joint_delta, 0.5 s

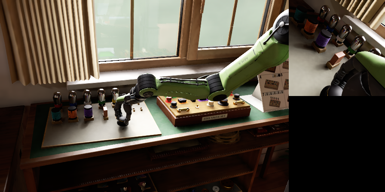R joints 12 37 88 -83 68, 504 -497 43, 7 -4 -100, 35 -94 6, 30, tips 15 24 124, 23 68 125, 7 69 125, -10 41 58. Torso joints 696. Base. Camera 719 368 569, -30 -85 -43, -95 32 3

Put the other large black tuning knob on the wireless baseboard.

R261609721436709485t501514497i499493499m499493498r500501498
